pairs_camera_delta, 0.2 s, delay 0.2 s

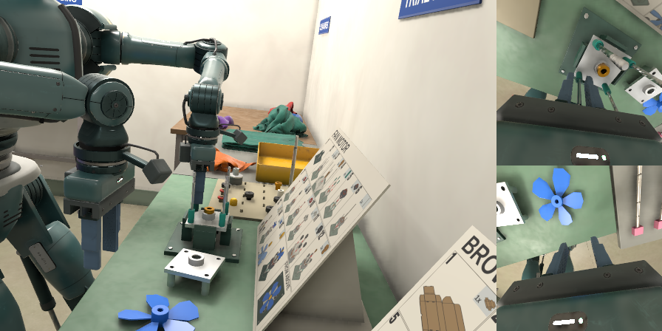R -202 118 605, -10 96 27, -14 26 -96, 43. L -110 65 948, -11 96 26, 19 28 -94, 22. Base. Camera 421, 11 -96 -27

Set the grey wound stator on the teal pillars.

L: position x=+2 y=-16 z=-5 | base forward=+0 left=+0 turn_left=+0.0
